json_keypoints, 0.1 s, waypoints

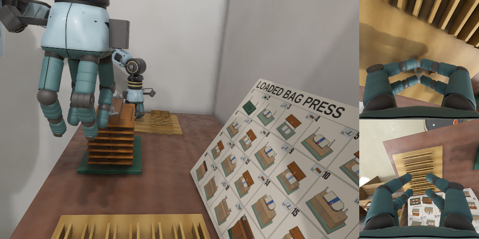R 429 -316 230, 0 0 -100, 9 100 0, 25, tips 19 -21 130, 19 21 131, -19 21 131, -19 -21 131. L 433 432 12, 0 0 -100, 41 -91 0, 1, tips 19 8 110, 19 -9 110, -19 -9 110, -19 9 110. Base. Camera 517 -639 333, 10 96 -27, 99 -7 10
{"right": {"points": [429.2, -315.4, 350.0, 427.3, -338.5, 230.1, 431.2, -293.3, 229.9], "thumb": [18.7, -20.9, 130.5], "index": [18.6, 20.7, 131.0], "middle": [-18.6, 20.9, 130.7], "ring": [-18.6, -20.8, 130.7]}, "left": {"points": [433.1, 431.8, 131.6, 437.3, 422.3, 11.6, 428.7, 441.6, 11.6], "thumb": [18.6, 7.9, 109.8], "index": [18.6, -9.4, 110.0], "middle": [-18.6, -8.7, 109.7], "ring": [-18.6, 8.6, 109.8]}, "base": [0.0, 0.0, 0.000]}

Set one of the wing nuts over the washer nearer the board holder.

{"right": {"points": [429.1, -315.6, 350.0, 427.2, -338.8, 230.1, 431.2, -293.2, 230.0], "index": [18.6, 20.4, 130.9], "middle": [-18.6, 21.2, 130.9]}, "left": {"points": [432.9, 430.6, 199.5, 436.7, 421.0, 79.5, 428.4, 439.3, 79.5], "thumb": [18.6, -4.8, 97.1], "index": [18.6, 10.1, 89.8], "middle": [-18.6, 9.6, 90.3], "ring": [-18.6, -9.7, 90.3]}, "base": [0.3, 0.4, 0.000]}
